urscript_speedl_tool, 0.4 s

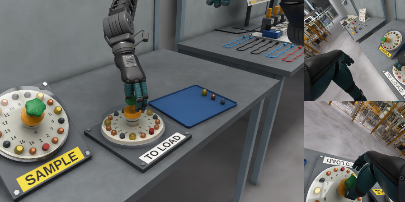R -43 379 717, -1 100 0, 37 1 -93, 67, tips 15 3 124, 24 85 125, 6 85 125, -10 40 66. L 155 71 590, 0 100 0, 68 0 73, 96, tips 15 12 123, 21 -106 124, 4 -106 125, -13 -107 122. Base. Camera 507, 1 47 88, 100 -1 0

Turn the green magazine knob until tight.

speedl(in_tool([0.007, 0.039, 0.001, 0.00, 0.00, 0.00]), a=5) # right
rq_move(143) # right
set_thumb([-0.003, 0.013, 0.000]) # right
set_index([0.000, 0.000, 0.000]) # right
set_middle([0.000, 0.000, 0.000]) # right
set_ring([0.000, 0.000, 0.000]) # right
speedl(in_tool([0.000, 0.000, 0.000, 0.00, 0.00, 0.00]), a=5) # left
rq_move(0) # left
set_thumb([0.000, 0.000, 0.000]) # left
set_index([0.000, 0.000, 0.000]) # left
set_middle([0.000, 0.000, 0.000]) # left
set_ring([0.000, 0.000, 0.000]) # left
set_base([0.000, 0.000, 0.002])
